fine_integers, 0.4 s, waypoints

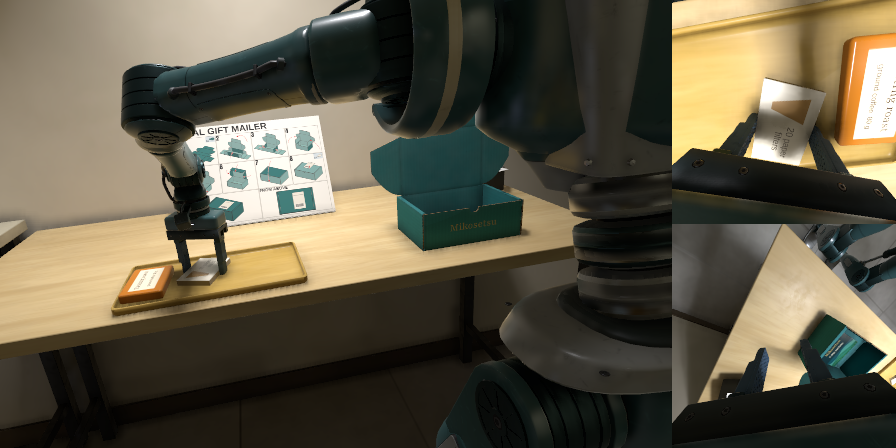R 491 -337 176, 0 28 -96, -71 68 19, 45. L 469 522 17, 0 0 -100, 35 94 0, 69. Base. Camera -395 394 380, 93 -17 -33, -21 -97 -8
49056,-33744,17618,-11553,27787,3894,4497,46870,52169,1712,5511,30923,18,6898,0,0,0

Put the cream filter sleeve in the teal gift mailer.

49042,-33728,17640,-11554,27789,3893,4497,46919,51349,8529,5449,30959,47,6060,1,2,0
